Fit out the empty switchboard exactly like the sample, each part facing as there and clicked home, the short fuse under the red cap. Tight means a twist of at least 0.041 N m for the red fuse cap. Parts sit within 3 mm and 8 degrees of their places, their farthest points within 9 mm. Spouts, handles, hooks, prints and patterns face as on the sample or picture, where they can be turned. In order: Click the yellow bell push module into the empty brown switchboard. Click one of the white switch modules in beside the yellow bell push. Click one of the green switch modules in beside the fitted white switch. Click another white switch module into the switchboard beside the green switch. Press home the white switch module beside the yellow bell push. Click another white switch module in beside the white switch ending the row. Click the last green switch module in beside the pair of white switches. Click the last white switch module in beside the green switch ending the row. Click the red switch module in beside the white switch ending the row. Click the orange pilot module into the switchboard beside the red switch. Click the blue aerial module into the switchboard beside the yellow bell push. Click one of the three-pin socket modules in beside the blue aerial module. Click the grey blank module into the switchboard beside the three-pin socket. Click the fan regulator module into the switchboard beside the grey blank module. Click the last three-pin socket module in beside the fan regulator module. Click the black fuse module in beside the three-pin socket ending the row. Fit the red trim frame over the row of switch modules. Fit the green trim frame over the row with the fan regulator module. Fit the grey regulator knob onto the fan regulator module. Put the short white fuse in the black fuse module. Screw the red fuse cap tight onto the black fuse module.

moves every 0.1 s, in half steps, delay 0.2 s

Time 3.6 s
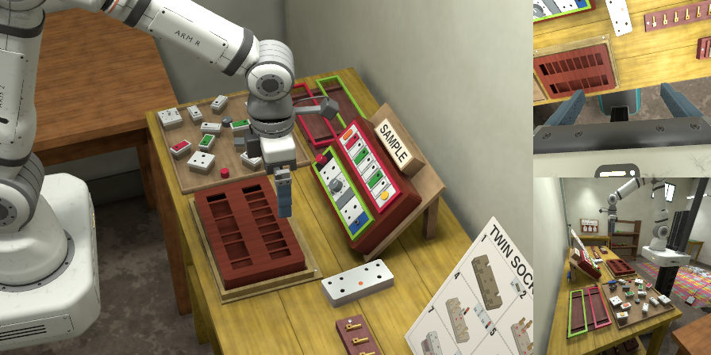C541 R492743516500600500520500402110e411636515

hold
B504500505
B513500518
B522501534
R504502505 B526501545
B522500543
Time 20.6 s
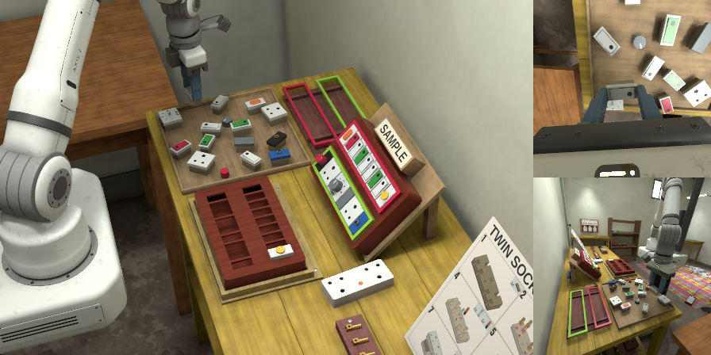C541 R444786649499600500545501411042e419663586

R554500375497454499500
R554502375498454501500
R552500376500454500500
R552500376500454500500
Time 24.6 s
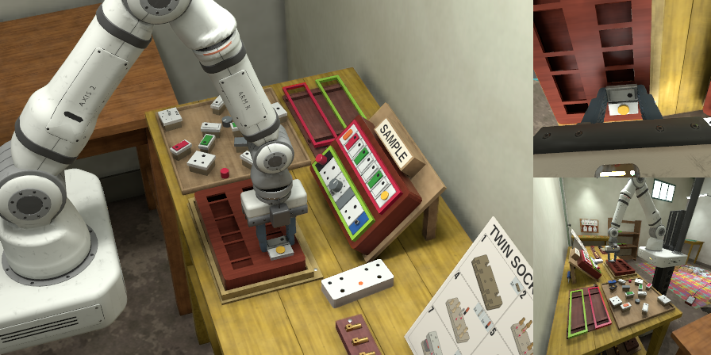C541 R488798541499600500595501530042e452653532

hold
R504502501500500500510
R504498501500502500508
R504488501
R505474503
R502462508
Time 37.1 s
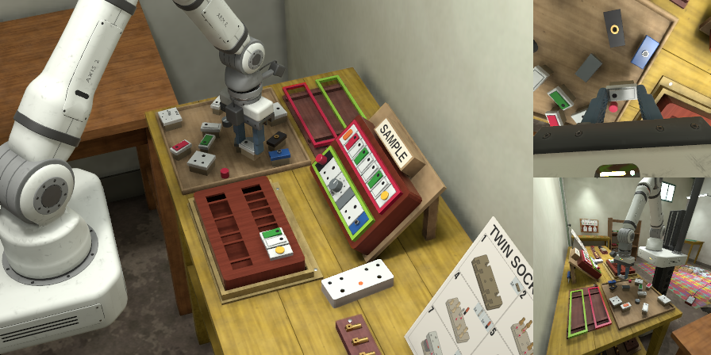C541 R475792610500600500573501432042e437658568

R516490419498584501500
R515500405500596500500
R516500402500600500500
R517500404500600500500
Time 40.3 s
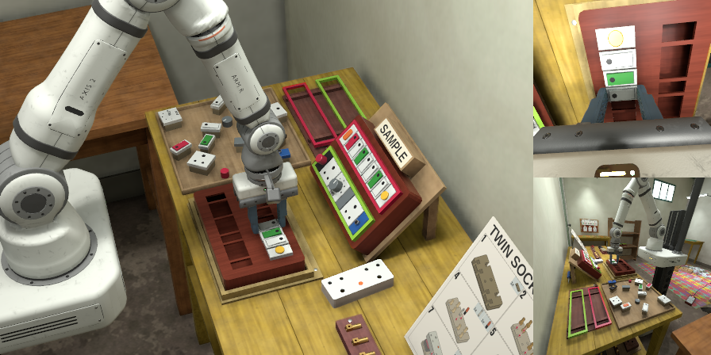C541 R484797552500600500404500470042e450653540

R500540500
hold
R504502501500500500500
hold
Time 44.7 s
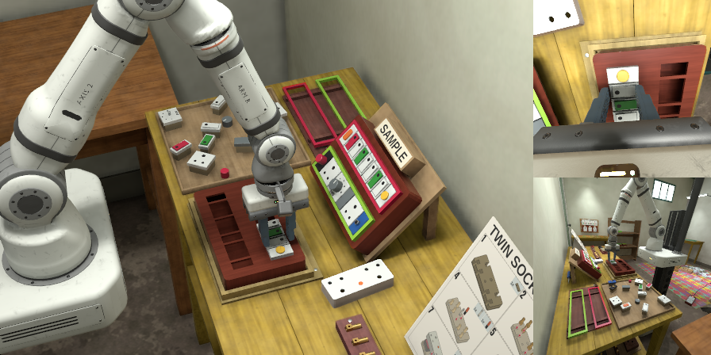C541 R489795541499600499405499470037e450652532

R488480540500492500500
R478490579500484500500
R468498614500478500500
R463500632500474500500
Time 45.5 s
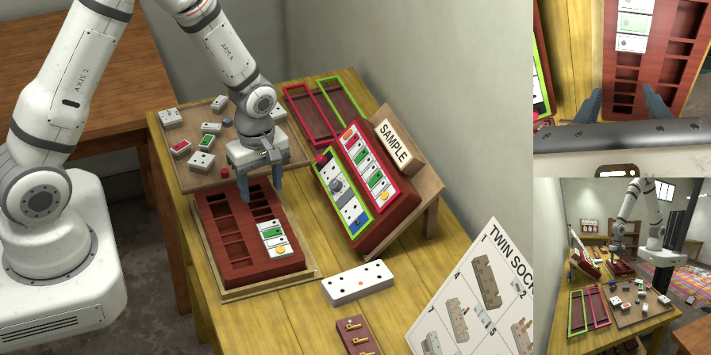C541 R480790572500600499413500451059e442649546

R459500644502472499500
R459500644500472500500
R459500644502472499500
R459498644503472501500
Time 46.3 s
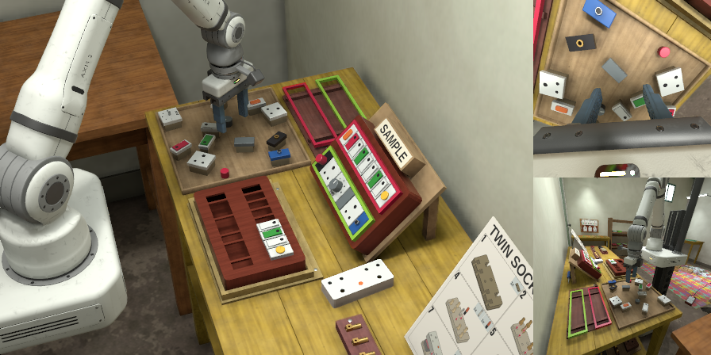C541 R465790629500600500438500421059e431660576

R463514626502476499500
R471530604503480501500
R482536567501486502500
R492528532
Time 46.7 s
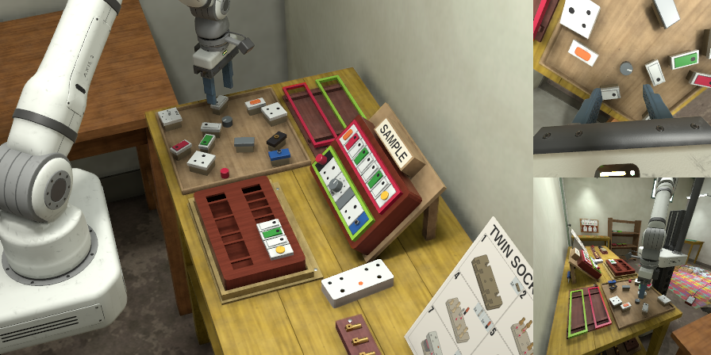C541 R457792656500600499453499412059e426671590

R498514507502498499500
hold
hold
hold
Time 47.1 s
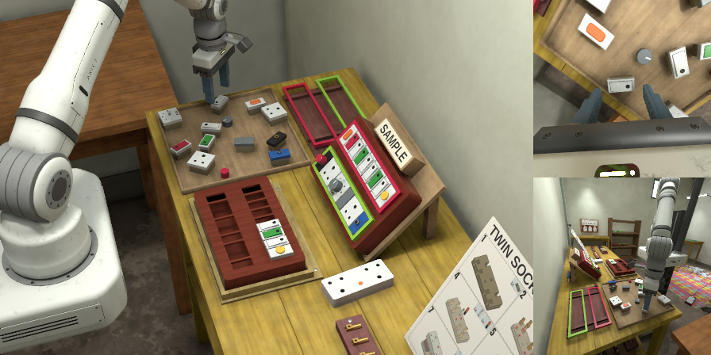C541 R455797662500600500457500410059e426679596

R501510502500502500500
R501522502500504500500
R501528502
R501524502
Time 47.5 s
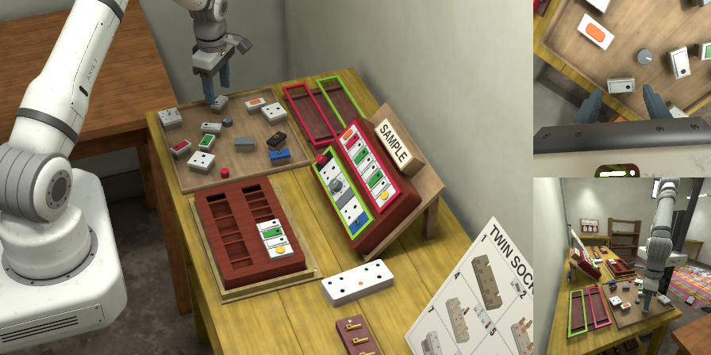C541 R455798662500600500456500410059e426679596

R500514500
R500510500500500500460
R500504500500500500460
R500502500500500500460
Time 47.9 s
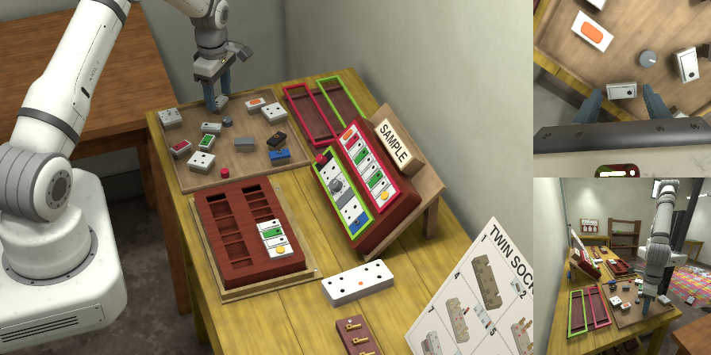C541 R455802663500600500455500411059e427682597

R500498500500500500460
R500498500500500500460
R500498500500500500490
R500498500500500500490
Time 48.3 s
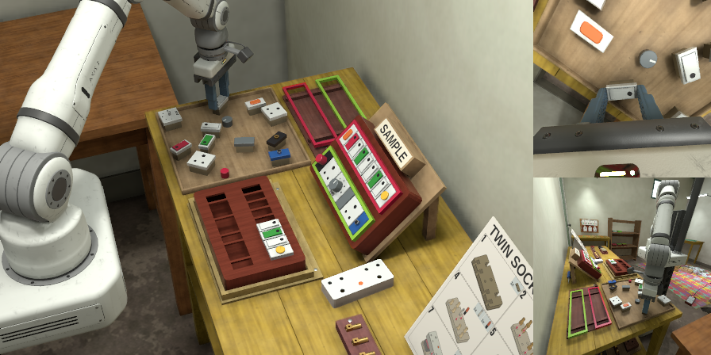C541 R455803663500600500455500411043e427683598

R500488500500500500490
R500470500
R499438498
R500416494500498500500
R506420479500486500500
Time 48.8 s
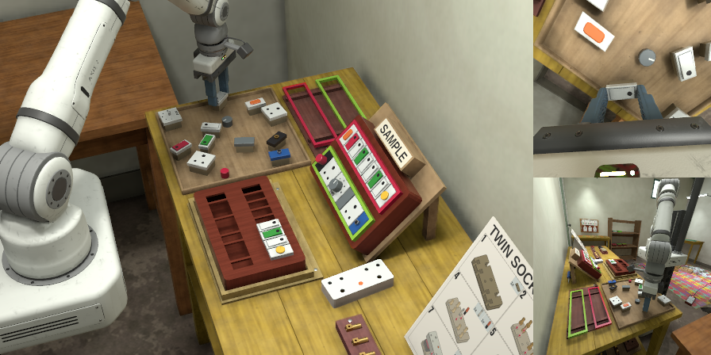C541 R455799663500600500455500411042e427681597

R512444454500472500500
R522472421500450500500
R530488391500430500500
R534498373498420501500
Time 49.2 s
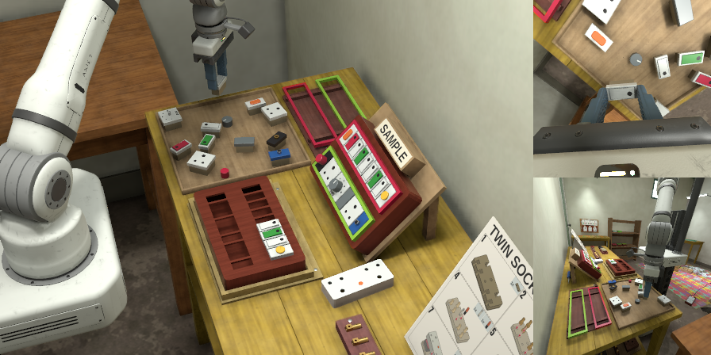C541 R457785657500600500467500406042e425671590

R535500369497416499500
R535500371499416498500
R535500371500416500500
R535500371498416501500
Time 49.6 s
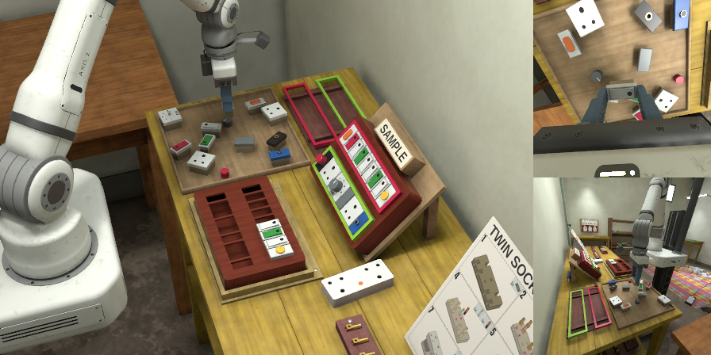C541 R463785632500600500522500402042e428660578

R535502369497414499500
R535500369499414498500
R535500369499414498500
R537500370498416501500
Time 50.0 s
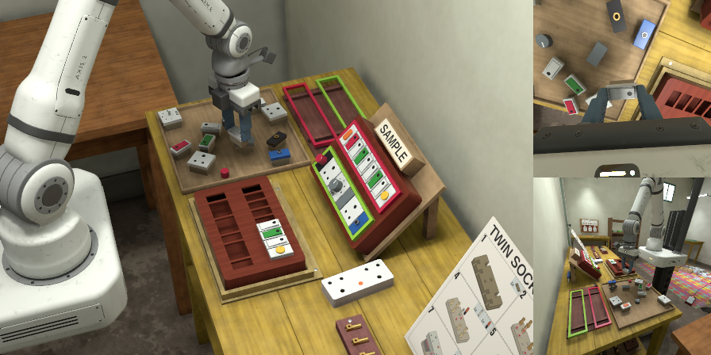C541 R470785606500600500572500430042e432652565

R537500370497416499500
R537500370497416499500
R534502373499416498500
R530510391500428500500
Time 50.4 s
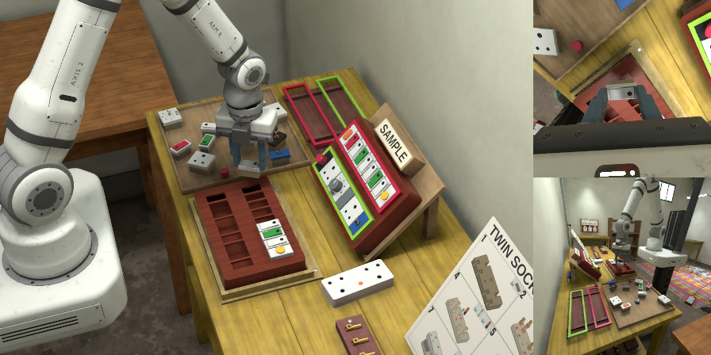C541 R477785580500600500598500481042e435648551

R524518414498444501500
R515522451497466499500
R508518479497484499500
hold
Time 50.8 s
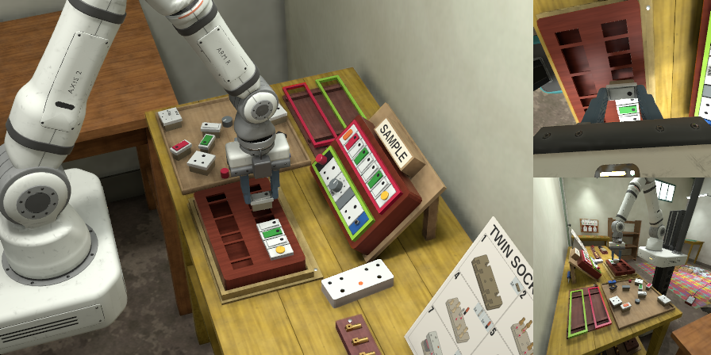C541 R482787559499600500597501526042e440646540

hold
hold
R503508501
R504518499
R506520498
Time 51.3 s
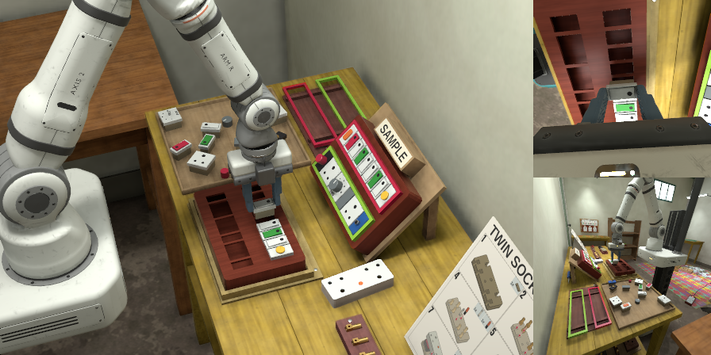C541 R482789558500600500595500530042e442648540

R504516499
R500518500
R498524501
R500530500
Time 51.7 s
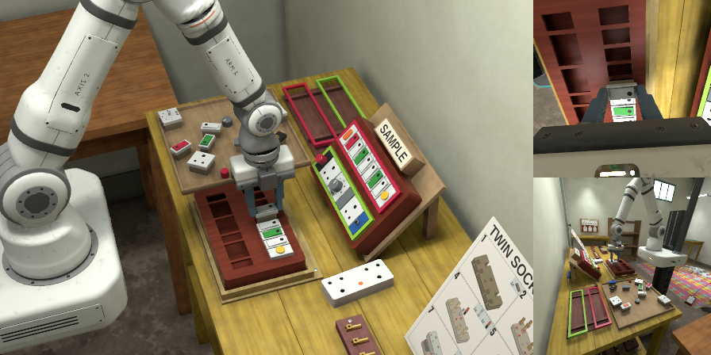C541 R483792558500600500596500530042e445650541

R500532500
R500524500
hold
hold
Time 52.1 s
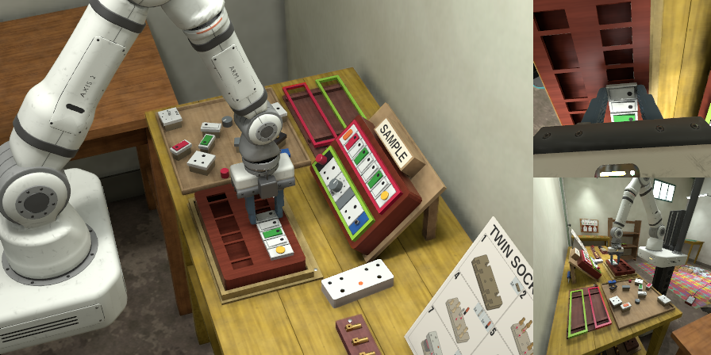C541 R483797558500600500596500530043e448653543

R500524500
R500532500
R500536500
R500532500
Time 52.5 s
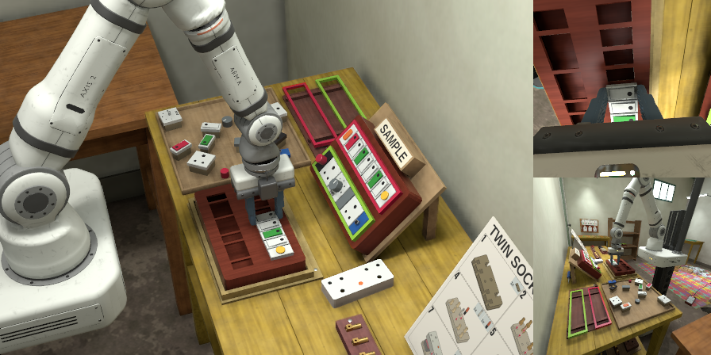C541 R483797558500600500596500530042e449653543

R500514500
R500498500500500500510
R500496500500500500508
hold
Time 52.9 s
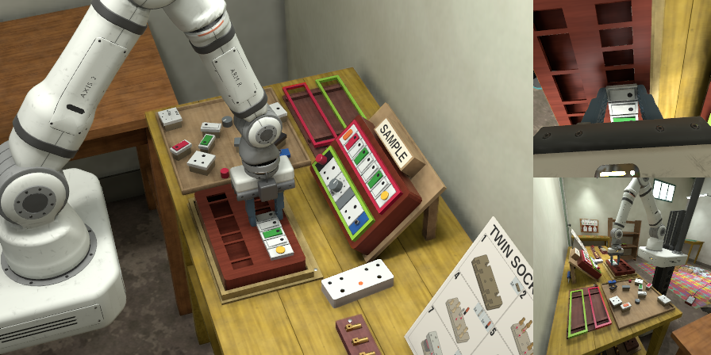C541 R483798558500600500596500530042e449653543

hold
R500496500
R500486500
R498474501
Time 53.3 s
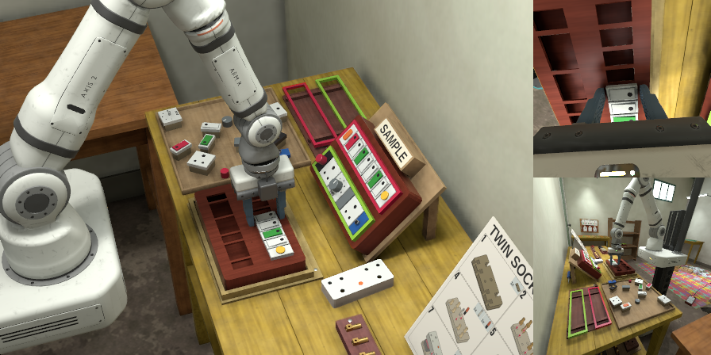C541 R483798558500600500596500530050e449653543

R497466505500502500500
R494464513501510502504
R483476537500534500500
R468490563500560500500
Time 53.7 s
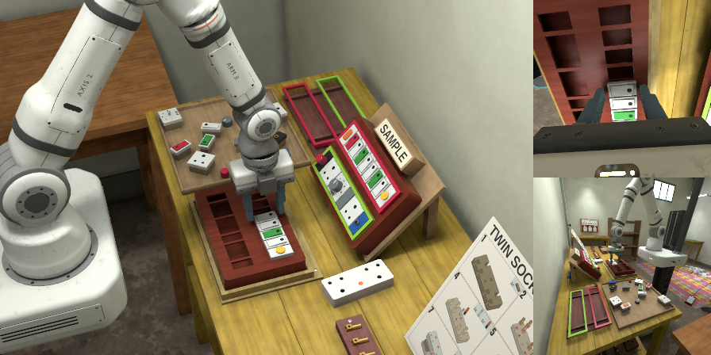C541 R483793558500600500596500529050e445650542

R455500588500582500500
R451500600500592500500
R448500603500598500500
R448500603503598501500
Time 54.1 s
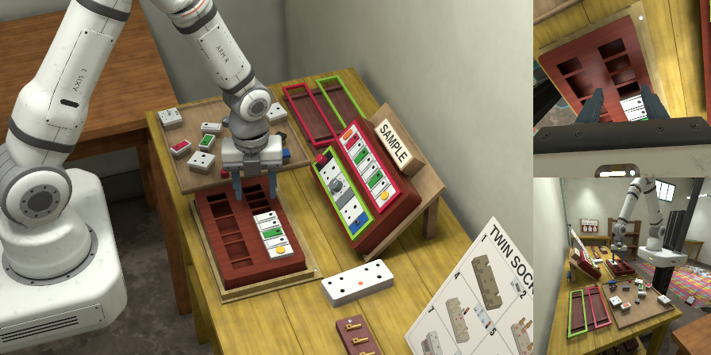C541 R478790570500600500600500494054e440649547

R448500603503600501500
R448500603503598501500
R448500605500598500500
R448500605501598502495
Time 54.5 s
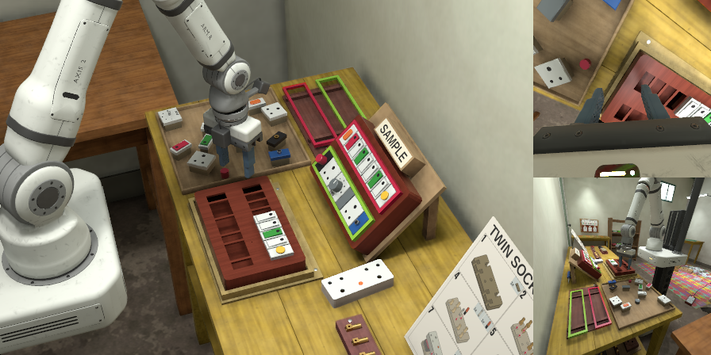C541 R468790590500600500574500433054e434650558

R448502605501600502500
R449504601503596501500
R455518586502584499500
R466530568502566499500
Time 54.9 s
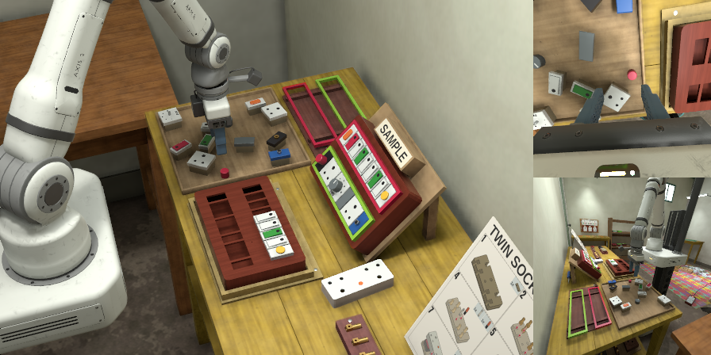C541 R458790611500600499516499401054e428654569

R481534540500540500500
R493524517501518502500
R499512503
hold
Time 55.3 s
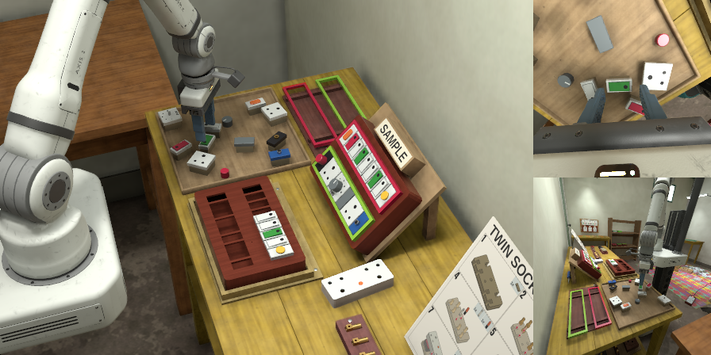C541 R451795626500600499470499405049e425659579

R500500500
hold
hold
R500510500
R501522502
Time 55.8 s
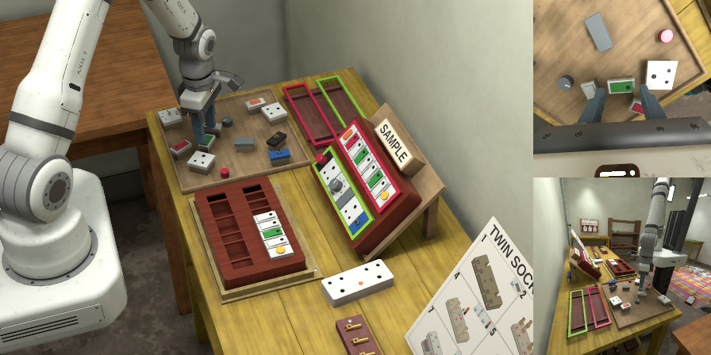C541 R450797626499600500468500405049e425661580

R501528502
R501524502
R500516500
R500508500500502500460
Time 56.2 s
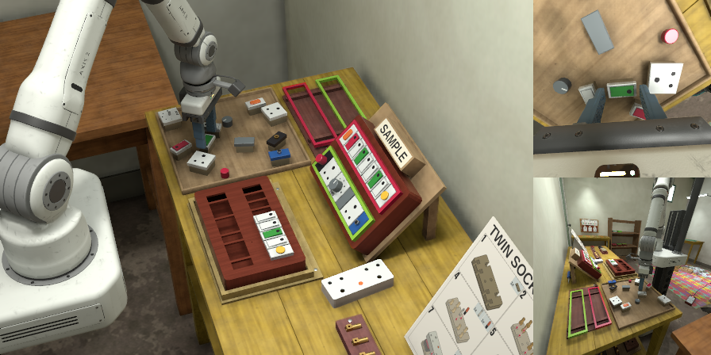C541 R450801626499600500468499405049e426663582

R500504500500502500460
R500502500500500500460
R500500500500500500490
R500498500500500500490
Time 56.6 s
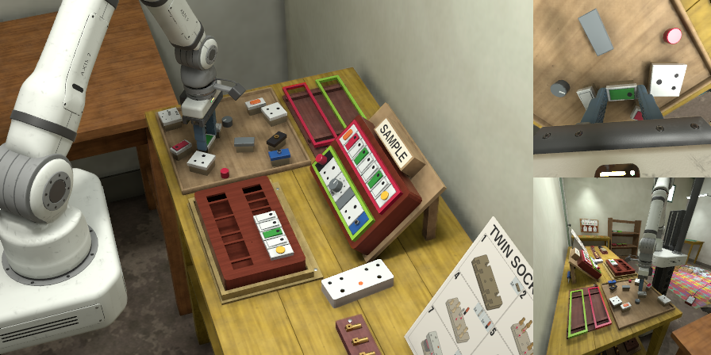C541 R451803626499600500467500405043e427664583

R500488500500500500490
R497472499
R497440499
R501416497500498500500
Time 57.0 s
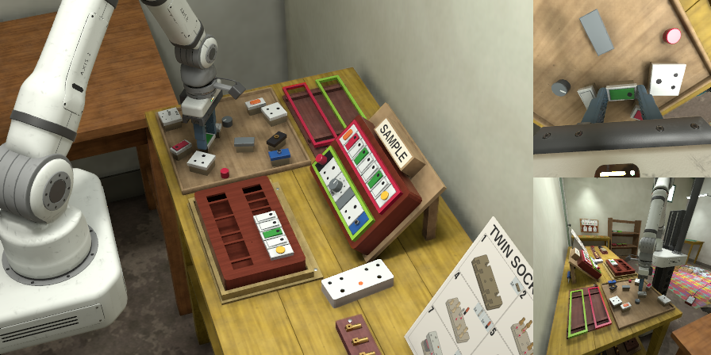C541 R451801626499600500468500405042e427664582

R508420485500486500500
R515442468500468500500
R528472444500444500500
R539488426499426498500
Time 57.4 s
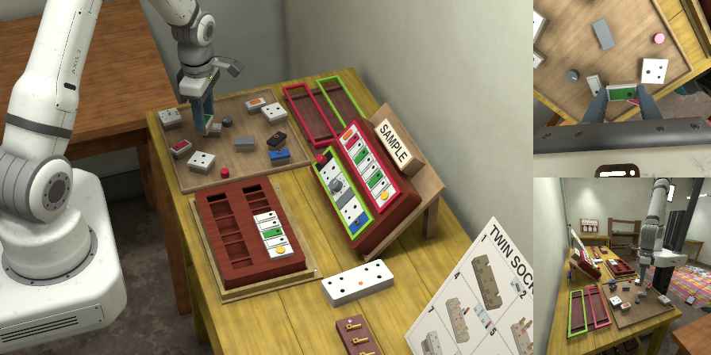C541 R451787625499600500474500404042e423656575

R543500414499414498500
R545500412500410500500
R545500412500408500500
R547500411497408499500
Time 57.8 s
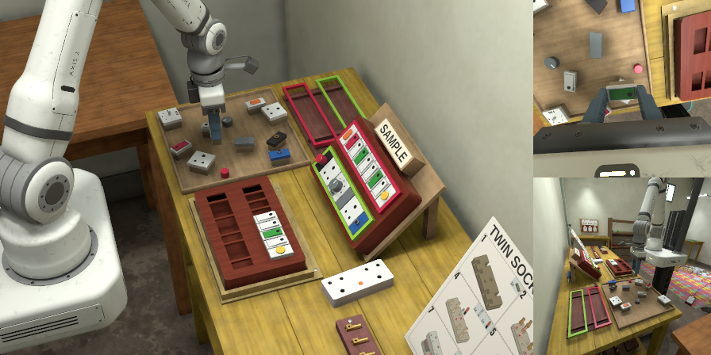C541 R458785610500600500524500403042e425650566

R545500412499408498500
R545500412499408498500
R544500410500408500500
R545500412497408499500
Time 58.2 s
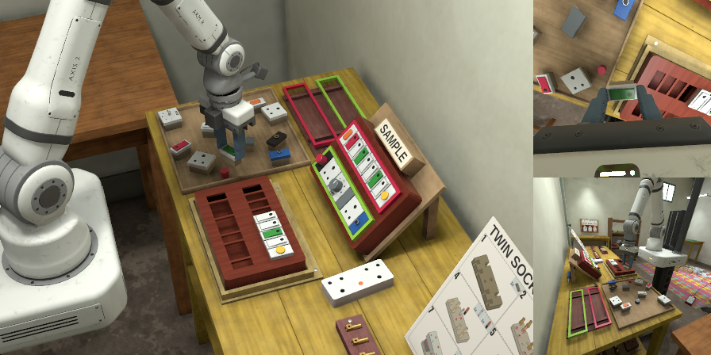C541 R467785592499600501577501436042e430648557

R545500412497410499500
R543502414499412498500
R538510424500422500500
R531518441499438498500
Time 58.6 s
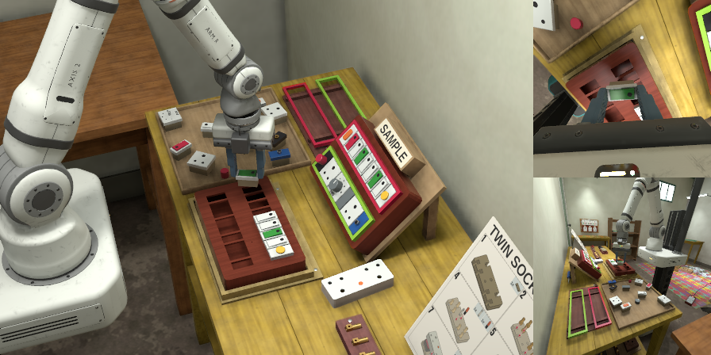C541 R476785574499600500600501493042e435646548

R518522467497462499500
R508516485
R501508497500496500500
hold
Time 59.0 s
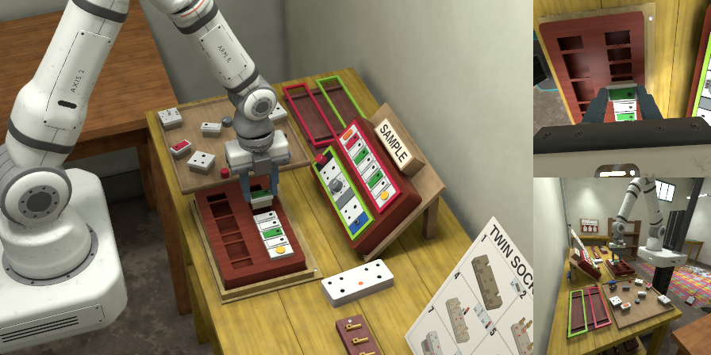C541 R481788564500600500596500529042e440647543

hold
hold
R500508500
R500518500500502500500
R501520502
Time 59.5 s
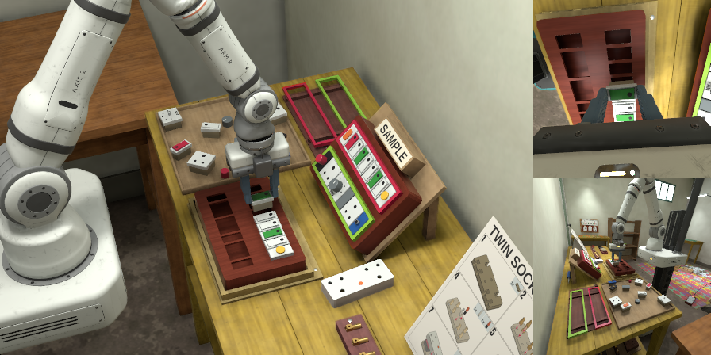C541 R481789564500600500595500530042e441648543

R501518502
R500518500
R500522500
R500530500
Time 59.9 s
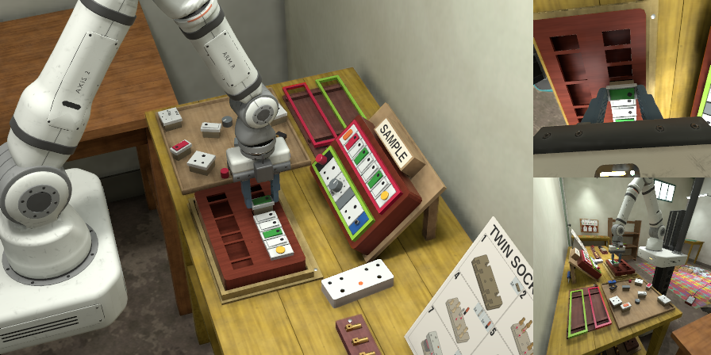C541 R481792564500600500596500529042e443650544

R500534500
R500524500
hold
hold
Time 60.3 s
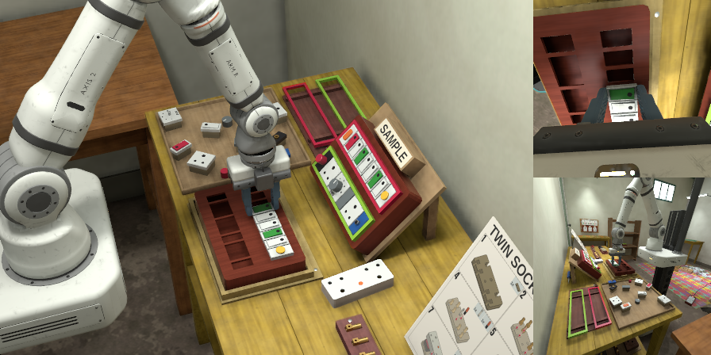C541 R481797564500600500596500529043e447653546

R500524500
R500534500
R500536500
R500532500
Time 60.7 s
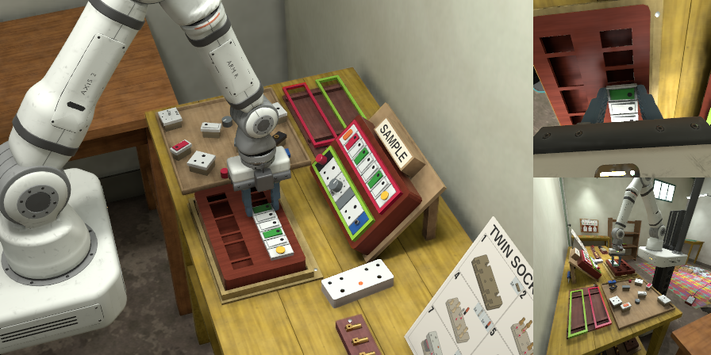C541 R481797564500600500596500529042e447653546

R500514500
R500500500500500500510
R500496500500500500508
hold
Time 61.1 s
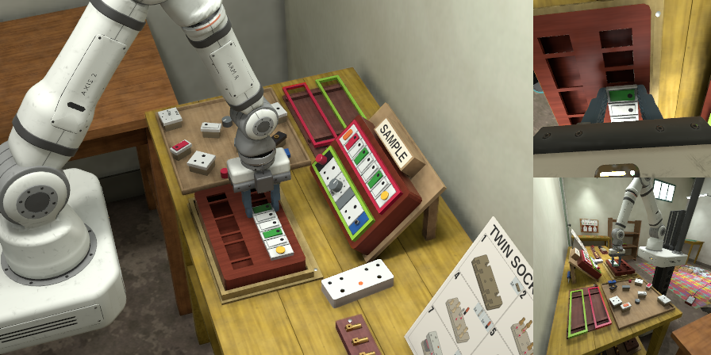C541 R481798564500600500596500529042e448654547

hold
R500496500
R500488500
R498476501
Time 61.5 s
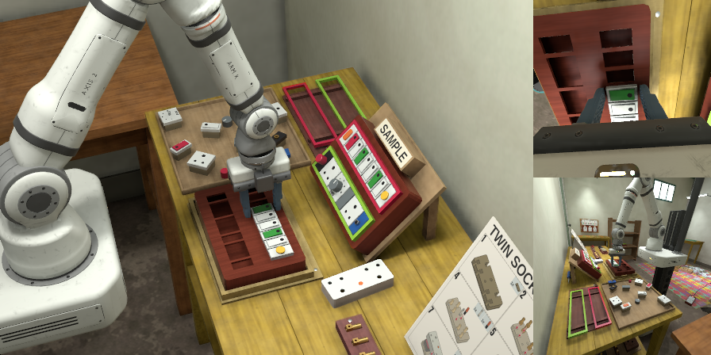C541 R481798564500600500596500529050e447653546

R497466505
R492462515500502500509
R480474549500508500500
R465490585498514501500
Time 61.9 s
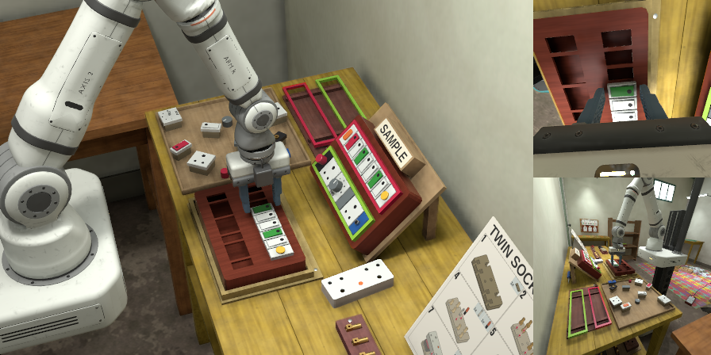C541 R481794565500600500596500529050e444651545

R454500616498520501500
R448500629501522502500
R445500634503522501500
R444500636502522499500
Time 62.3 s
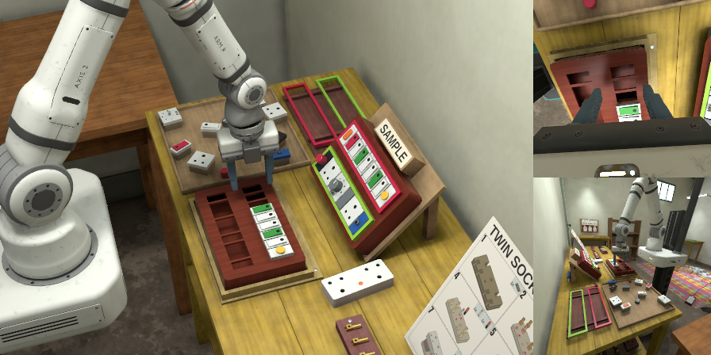C541 R476790579500600499598500521059e438650552

R444500638500522500500
R444498636501522502500
R446500636503522501500
R447506633503522501500
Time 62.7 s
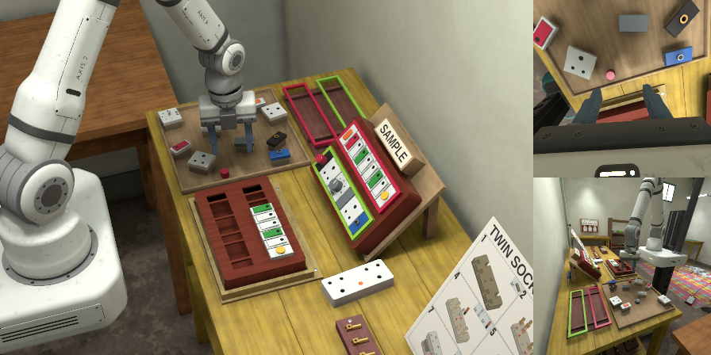C541 R465790606500600499600500506059e432654566

R454520616502520499500
R465532592502514499500
R480532553503508501500
R490524522501504502500
